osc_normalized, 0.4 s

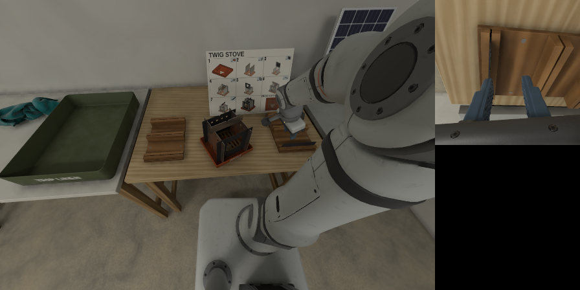R 395 -157 92, 12 -39 -91, 96 27 1, 34. Base. Camera -4 150 564, 58 0 -81, 0 -100 0

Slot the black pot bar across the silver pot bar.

[-0.116, -0.118, -0.107, 0.016, 0.002, -0.261, 0.37, 0.000, 0.000, 0.000]
